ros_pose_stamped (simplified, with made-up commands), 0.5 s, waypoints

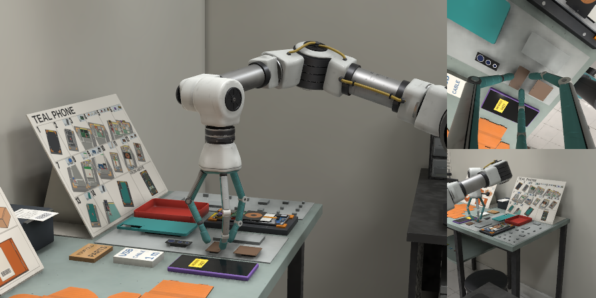R 570 59 24, 0 0 -100, -100 1 0, 39, tips 0 -26 199, 22 13 200, -22 13 200. Base. Camera 153 1343 476, 30 -93 -19, -95 -30 0
pose: {position: {x: 0.5700, y: 0.0586, z: 0.0241}, orientation: {x: 0.704, y: -0.710, z: 0.001, w: 0.001}}
gripper: {position: 0.0391}
thumb: {thumb_x: 0.0000, thumb_y: -0.0262, thumb_z: 0.1992}
index: {index_x: 0.0222, index_y: 0.0130, index_z: 0.1998}
middle: {middle_x: -0.0224, middle_y: 0.0130, middle_z: 0.1999}
base: {forward: 0.0000, left: 0.0000, turn_left: 0.000}

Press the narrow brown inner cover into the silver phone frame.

pose: {position: {x: 0.5698, y: 0.0585, z: 0.0177}, orientation: {x: 0.704, y: -0.710, z: 0.000, w: 0.000}}
gripper: {position: 0.0359}
thumb: {thumb_x: 0.0000, thumb_y: -0.0242, thumb_z: 0.2002}
index: {index_x: 0.0192, index_y: 0.0110, index_z: 0.1998}
middle: {middle_x: -0.0194, middle_y: 0.0110, middle_z: 0.1999}
base: {forward: 0.0000, left: -0.0002, turn_left: 0.000}
